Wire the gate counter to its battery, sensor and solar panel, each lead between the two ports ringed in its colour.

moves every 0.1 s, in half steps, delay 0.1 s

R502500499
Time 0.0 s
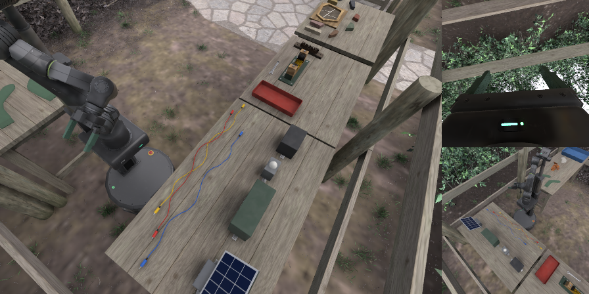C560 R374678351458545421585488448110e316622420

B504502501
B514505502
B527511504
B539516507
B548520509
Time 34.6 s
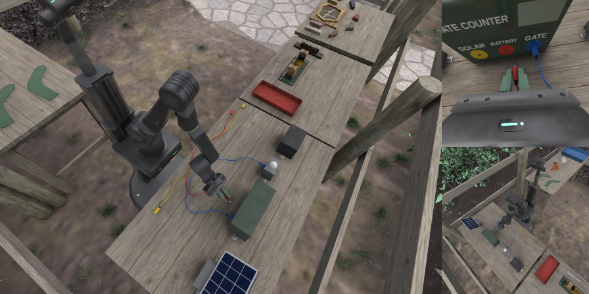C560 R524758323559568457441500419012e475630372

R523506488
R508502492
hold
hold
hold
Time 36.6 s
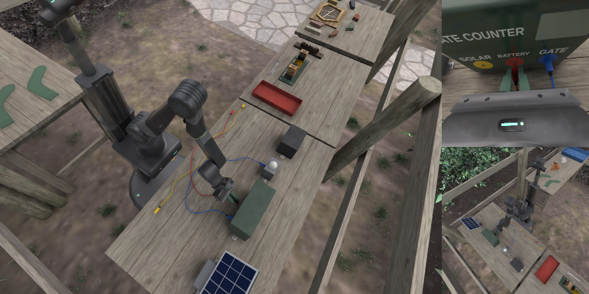C560 R532761320561567459444500417012e479633370

R512500493
R513498490
R515498489
R519498488
R520498485
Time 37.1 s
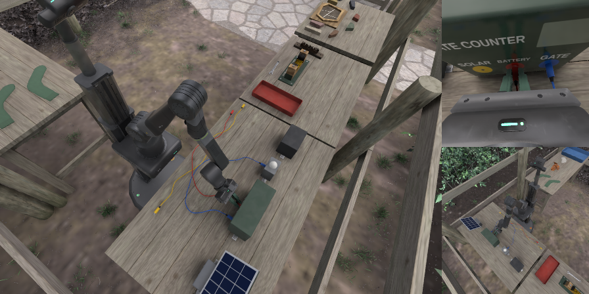C560 R535761318560568459444500417012e479634369

R517498489
hold
hold
R508498494
R500498500
R496498502
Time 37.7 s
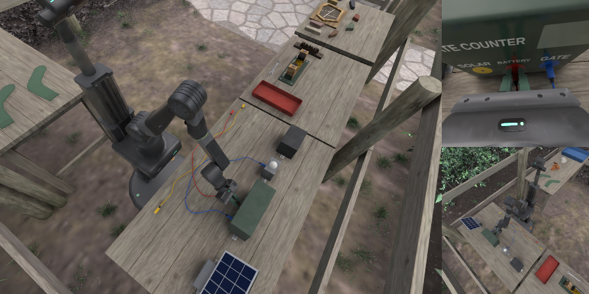C560 R535761318560568459444500417012e479634369

R495498504
hold
hold
R494498502500498500522
hold
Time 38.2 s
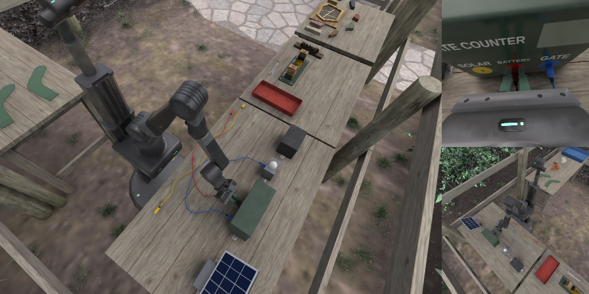C560 R535761318561567459444500417012e479634369

hold
hold
hold
hold
hold
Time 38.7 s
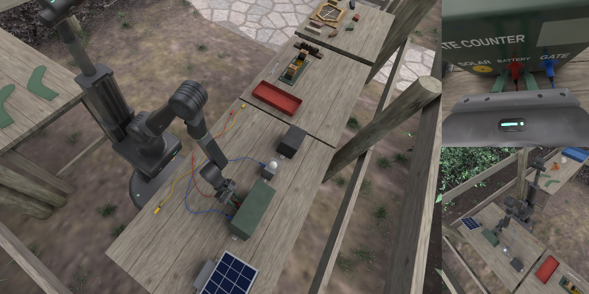C560 R534761318561568459444500417034e479634369

hold
R492488508
R487476516500498500500
R480462541498492501500
R477456566497484503500
R483462596497472503500
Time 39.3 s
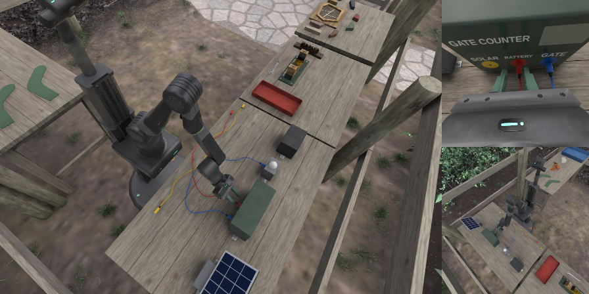C560 R530754327563568462449499414034e472627375

R494474617498460501500
R501484627498456501500
R501488629500456500500
R502490631502454499500
R502492631504454498500
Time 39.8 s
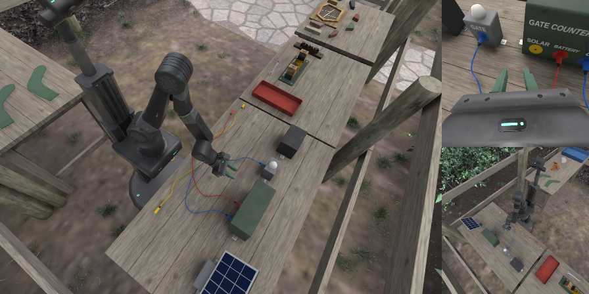C560 R530749361572568488487497401034e467622388

R503494633504454498500
R503494633504454498500
R502496631503454501500
R500496632503454501500
R500498632502454499500
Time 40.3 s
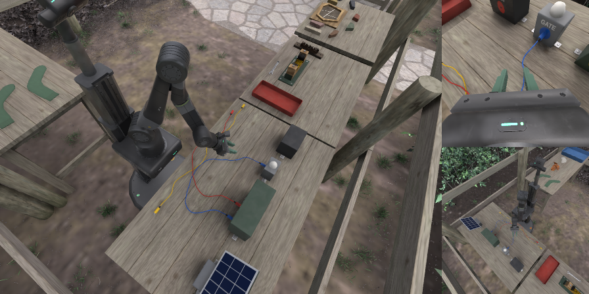C560 R531748397570568520529499404034e466621399

R498500631502454499500
R497500629504454500500
R495502630504454500500
R495502630503454501500
R497504629502452499500
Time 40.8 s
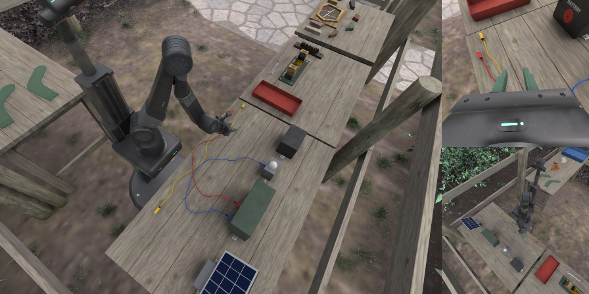C560 R530748432555568548566501425034e468622410

R496508623502452499500
R496514612502454499500
R498522590502464499500
R501530565502476499500
R503528538502488499500
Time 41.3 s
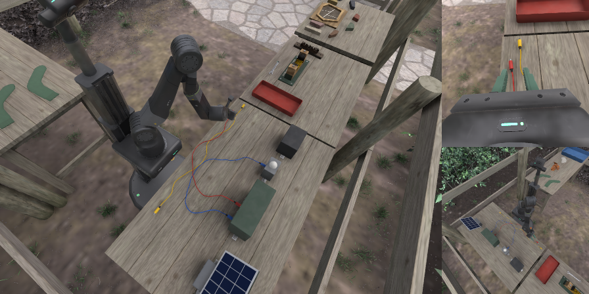C560 R529754459535568565588501452034e477629419

R502520516500494500500
R502510504
hold
hold
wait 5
R500508504
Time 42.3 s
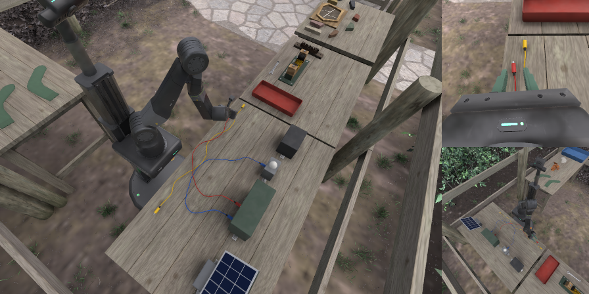C560 R530757462533568566589501455034e480632421

R502522514
R504536526501500497500
R507546534501498497500
R508544529
R508536520
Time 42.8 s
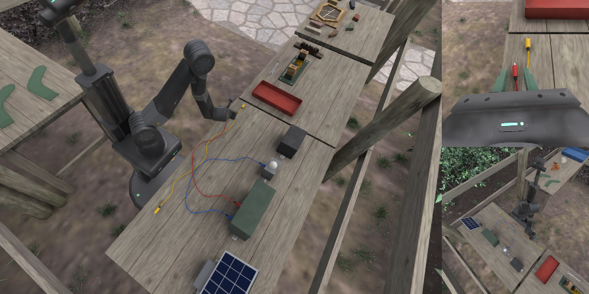C560 R532767469533567566590500456034e487640429

R505524513
R502514506
hold
R498500501
hold
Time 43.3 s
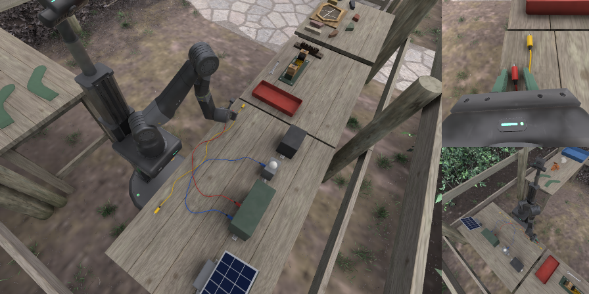C560 R533771471533567566590500456034e489644432

R498498501500500500466
hold
hold
hold
hold
hold
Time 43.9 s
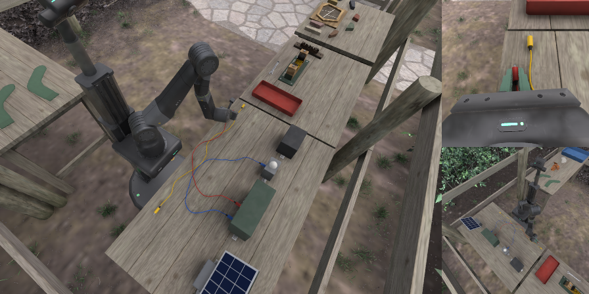C560 R533771471533567566590500456012e489643432

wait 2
R499486498
R503470497499504498500
R515454489498516496500
R530446483500530496500
R538456476500540496500
R541474468500546496500
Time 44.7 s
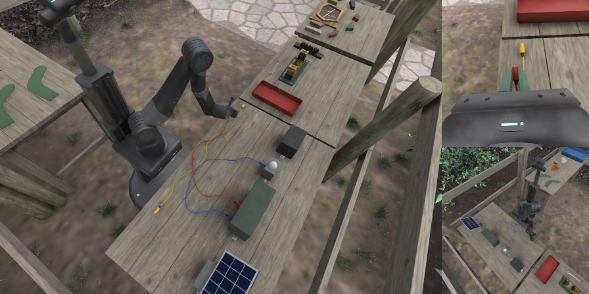C560 R537761468545566560581498442012e480635432

R539486464500546496500
R540490462500544496500
R544490460500544496500
R544492460502542495500
R546494459502540495500
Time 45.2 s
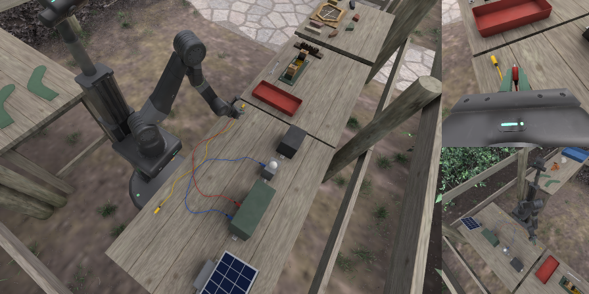C560 R549757458568563537551496414012e475633435

R549494456505540496500
R549496456506540498500
R547498457506538498500
R547500457506538498500
R549498456504540498500
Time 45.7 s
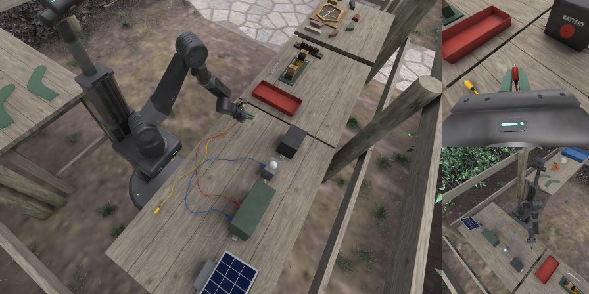C560 R563756447579560513516499401012e479635432

R553498455503542501500
R555500454503542503500
R559500450502546504500
R562498446502550504500
R562504446503550507500
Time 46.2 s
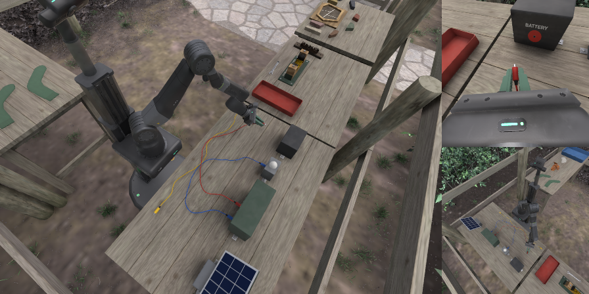C560 R579756434577561480475501403012e488641426

R561510449502548510500
R555512454504536509500
R547514461502522506500
R532508472501510502500
R519504483
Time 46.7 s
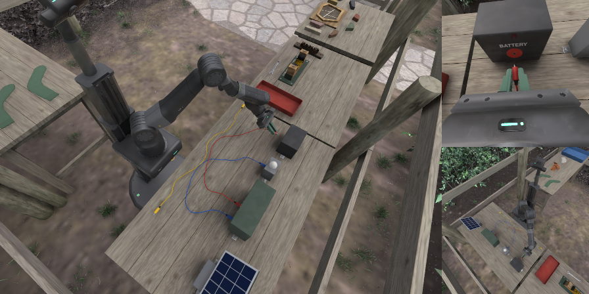C560 R594759422562566458444500417012e499651422

R508500492
hold
hold
hold
hold
R496496502500502500500
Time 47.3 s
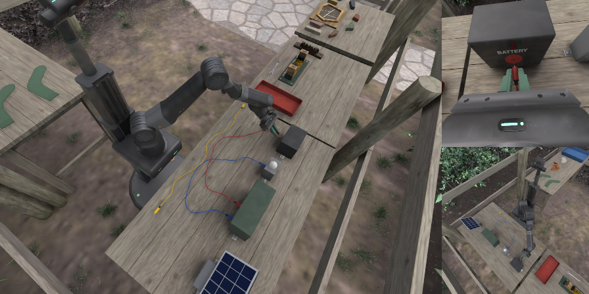C560 R596760421562566458444500417012e500651421

hold
hold
hold
R501502497
R507506495
R508506494499498498500
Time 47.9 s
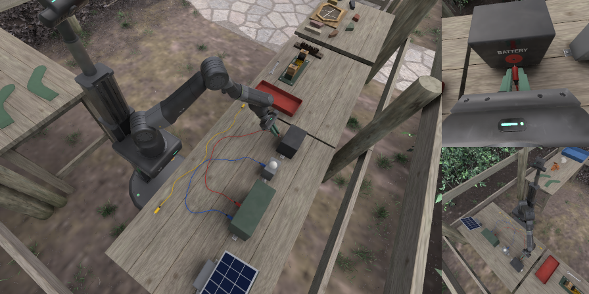C560 R597760421561567458443500418012e501652421

R508502494
R506498493
R508498492
R510498492
R511498491
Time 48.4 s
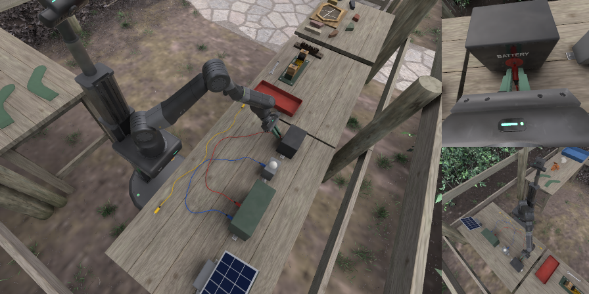C560 R600761419562566458444500417012e502654420

R511498489
R513498488
R518498486
R518498486
R516498487
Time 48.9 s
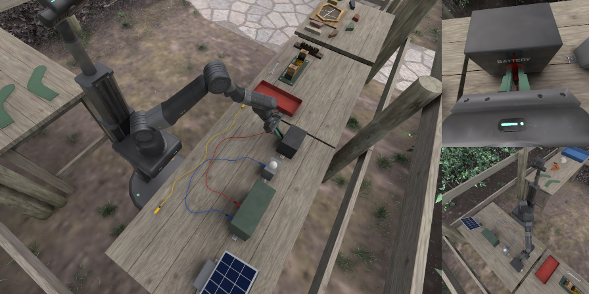C560 R602761418561567458444500417012e503655419

hold
hold
R506498493
R499498498
R496498500
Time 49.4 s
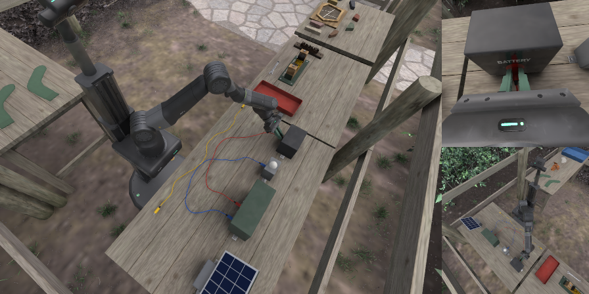C560 R602761418562567458444500417012e503655419

R494498500
R494498500
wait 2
R496496500500500500500
hold
R496496502
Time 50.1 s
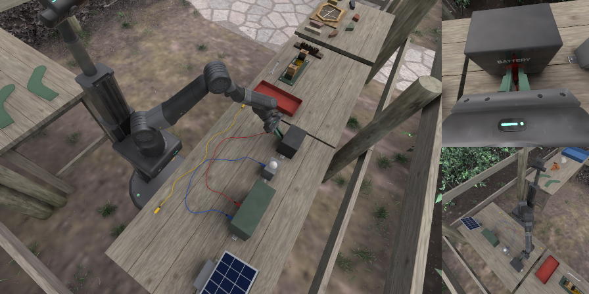C560 R602761418562566458444500417012e503655419

hold
R496496502500500500521
hold
hold
hold
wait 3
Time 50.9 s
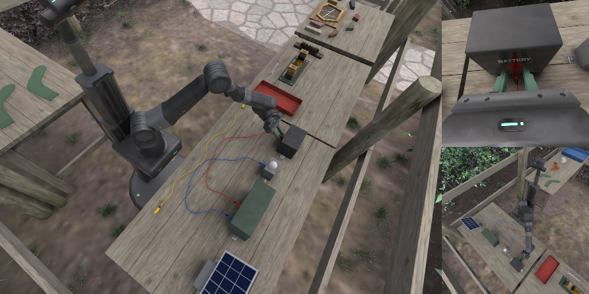C560 R602761418562566458444500417033e503654420

hold
hold
R497498499
R497498497
R498498496
hold
R497498499
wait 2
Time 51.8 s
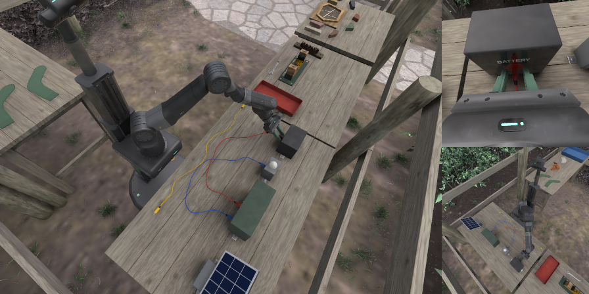C560 R602761418562566458444500417033e503655419

R491490504
R481480512500498500500
R465466525498490496500
R449458538497478493500
R436464550497464488500
R432482556497454486500
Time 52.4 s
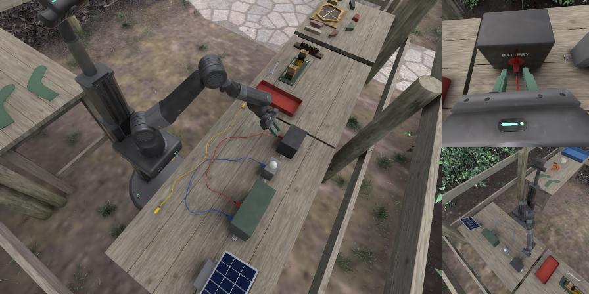C560 R593754424570563465455501411033e493644422

R432496556498450490500
R436500554500452494500
R441500550498456496500
R445498546497460497500
R449496545497462499500
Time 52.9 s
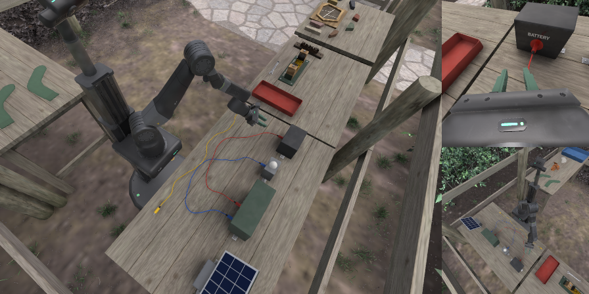C560 R576753439582557499498501400033e483636428

R452494546497462499500
R454494545496462502500
R454494547496462502500
R456494546497464503500
R458494545497464503500
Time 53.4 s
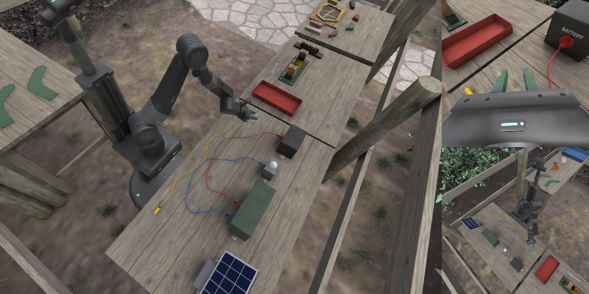C560 R563752452577558526533498406033e477633432

R460494545498462505500
R462494544498462505500
R466492542498464505500
R467490542497462503500
R467494542497462503500
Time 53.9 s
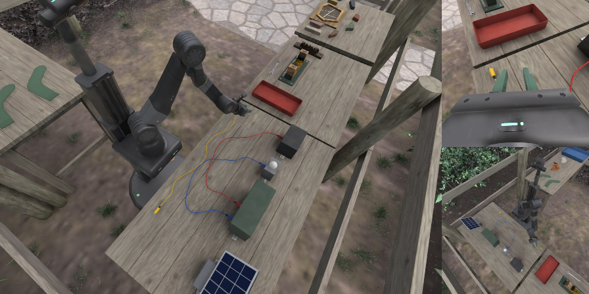C560 R553751464561563548563498422033e476632430

R469498541500462504500
R474512537500466504500
R480526534499470503500
R489528526501480502500
R497522514
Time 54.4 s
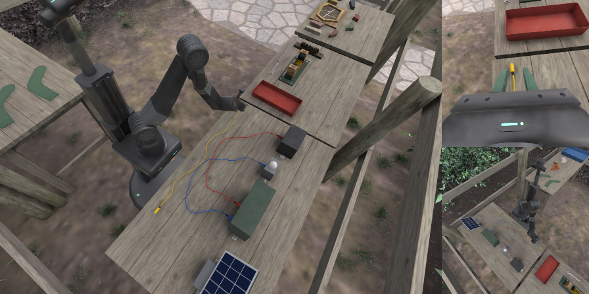C560 R546754475541566563584500445033e481636429

R500512504500498500500
hold
hold
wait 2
R500498500
hold
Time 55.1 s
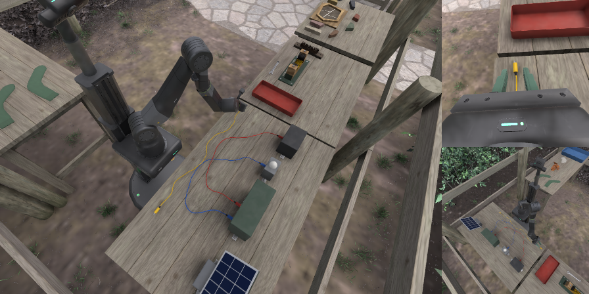C560 R547757476540566564585500447033e483637430

R500498500
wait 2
R500506504
R504514509
R507526517
R509536522
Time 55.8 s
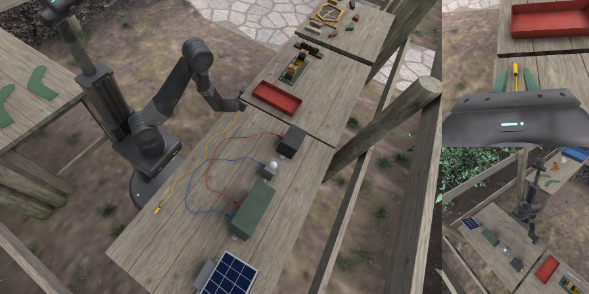C560 R548759478540566564585500447033e485640432

R512538523
R511536521
R509530518
R507524512
R503514507
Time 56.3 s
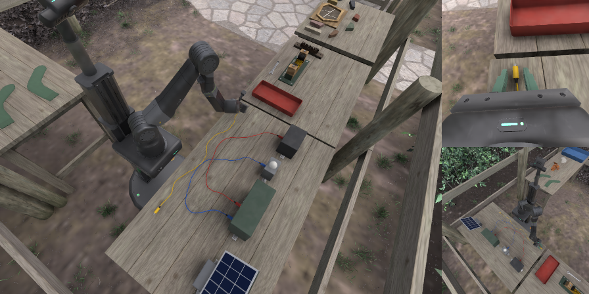C560 R551769484540566564585500447033e490648438

R501508502
R500502500
hold
R498498501500498500467
hold
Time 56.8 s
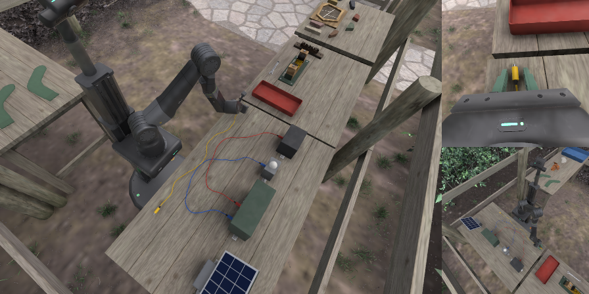C560 R551771484540566564585500447033e491649439

hold
hold
hold
hold
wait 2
R499486498
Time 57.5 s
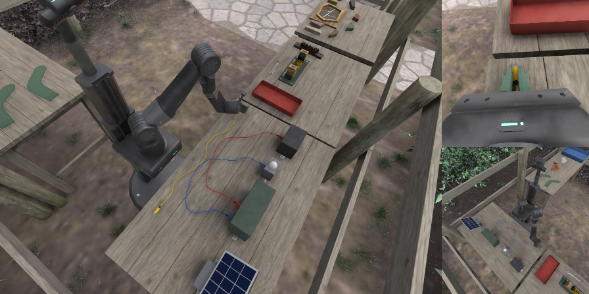C560 R551771485539566564585500448012e491649439

R499470492500504500500
R497450467500512500500
R495442440502522499500
R492450406503532501500
R490468381501538502500
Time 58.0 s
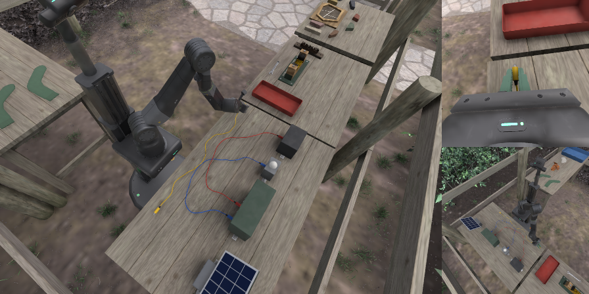C560 R551759472549566558576501435012e483638432

R487480369500542500500
R485484368498542501500
R484488366498542501500
R484492366498542501500
R483494364498542501500
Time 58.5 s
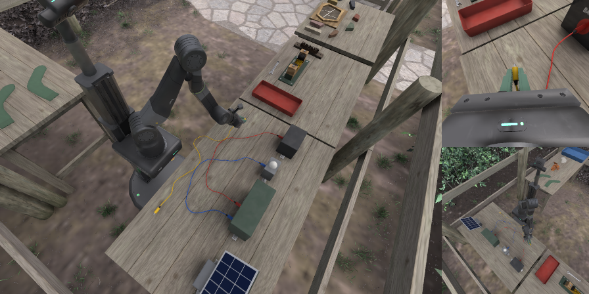C560 R547755436566566535546502411012e477630421

R481496365498542501500
R479500364498542501500
R480500363497542499500
R478500362498542501500
R478500362496542502500
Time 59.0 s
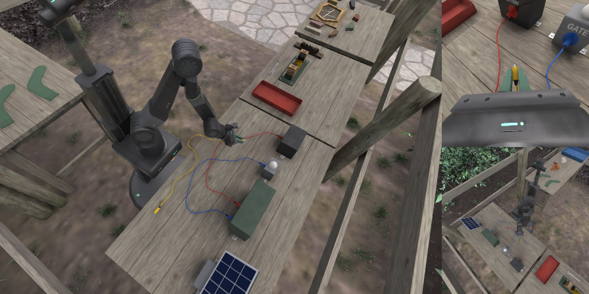C560 R541754399574567507508501400012e475626408

R478502362496544502500
R478504362496544502500
R478504362498546501500
R480506363498546501500
R486512367499546498500
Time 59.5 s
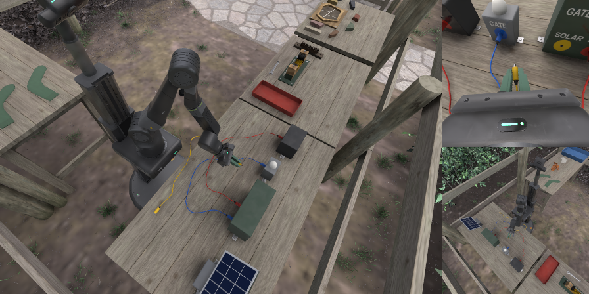C560 R536755362570567476468499405012e475626393

R493514378499542498500
R506516400499532498500
R517516426499522498500
R520512455
R516506476500504500500
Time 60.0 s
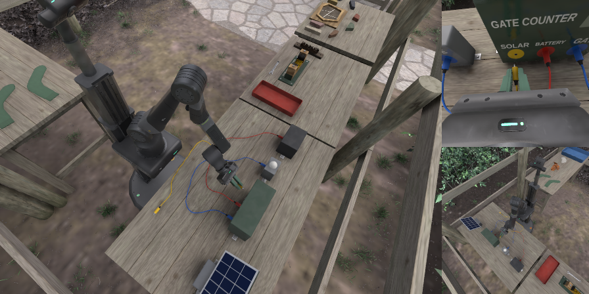C560 R538759338563566459445500417012e480631382

R507502491
hold
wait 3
R496500502
hold
hold
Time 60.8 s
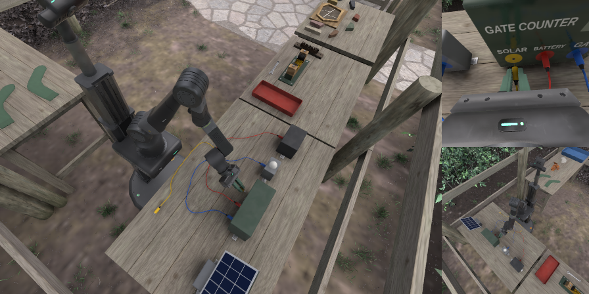C560 R539760337562566458444500417012e481632381

hold
R503500501499500498500
R508504499
R511504495497500499500
R510502494
R508500494
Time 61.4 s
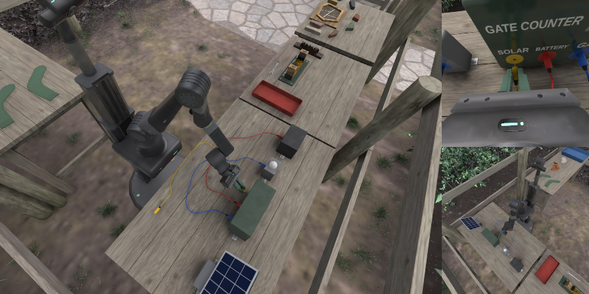C560 R541761336563565457444499417012e483633381

R508498492
R510498492
R511498491
R512498493
R515498489
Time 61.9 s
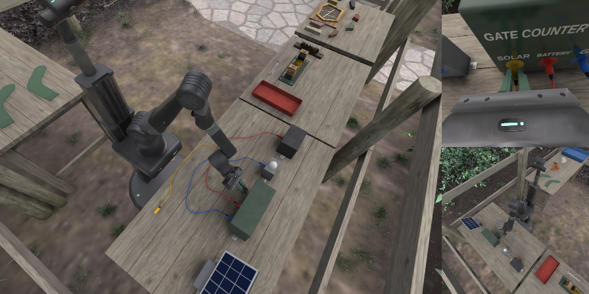C560 R544761335562566457444499417012e483634379

R519498488
R523498486
R519498488
hold
R517498489498500496500
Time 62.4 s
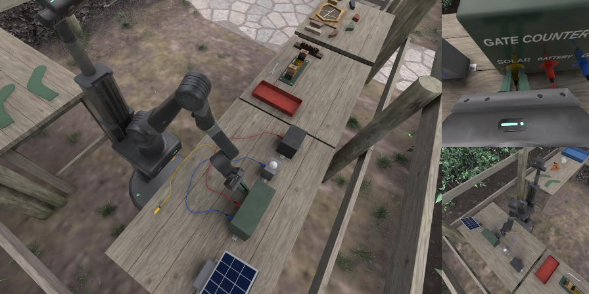C560 R545761334562566458444499417012e483634378

hold
hold
R507498495
R500498500
R495498504
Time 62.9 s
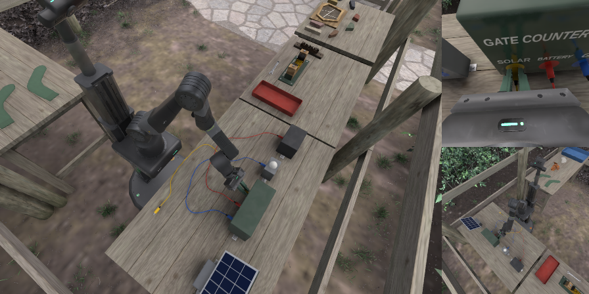C560 R545761334562566458444500417012e483634379

R493498505
hold
hold
R496498502
hold
hold
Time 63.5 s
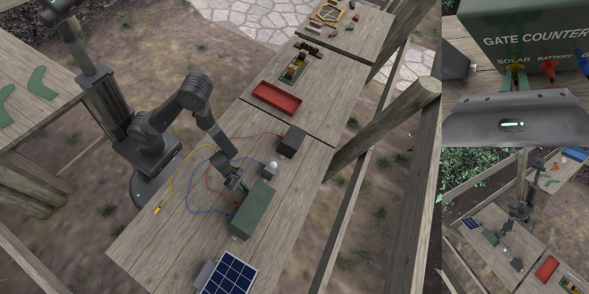C560 R545761334563565457444500417012e484634379

hold
R496498502500500500522
hold
hold
hold
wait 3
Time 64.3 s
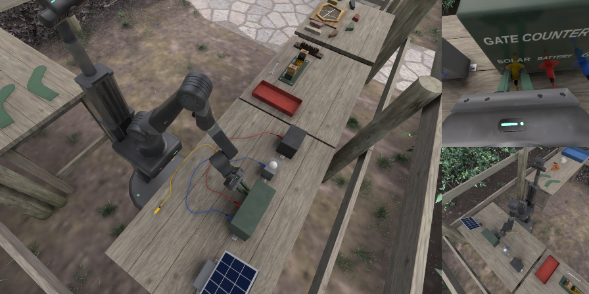C560 R545761334563565457444500417034e484634379

hold
R498498501
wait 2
R489488505
R476478510500502500500
R455464512501510497500
R434456508503520497500
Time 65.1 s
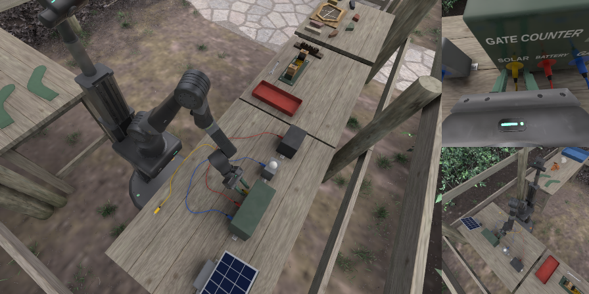C560 R541758335562565456443500418034e478630381

R405464496503532497500
R385478484501544497500
R379488479502550499500
R376490477503550501500
R374492478502550504500
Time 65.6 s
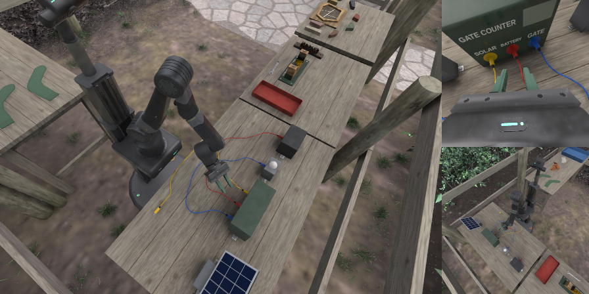C560 R514751333545565438417503444034e464621383

R372494477502552504500
R374496478503554503500
R374496478503554501500
R374498478503554501500
R375498480503554503500
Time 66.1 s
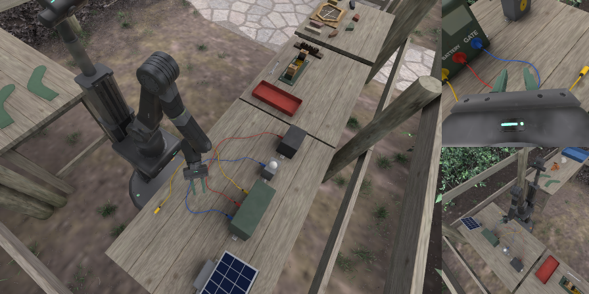C560 R480749327510567426401502489034e454617380

R378498483503556503500
R385500484503556501500
R399504485503552501500
R412510486501548502500
R432520487501540502500
